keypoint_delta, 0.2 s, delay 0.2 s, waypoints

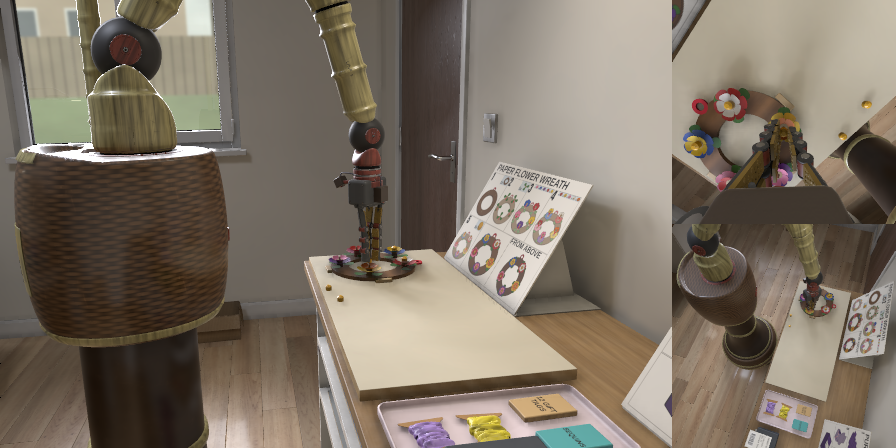R 70 362 1263, 1 100 0, -60 0 -80, 12. Base. Camera 445, 0 22 97, 100 2 0

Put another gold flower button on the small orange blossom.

R501502499496499497502499505 B500499500
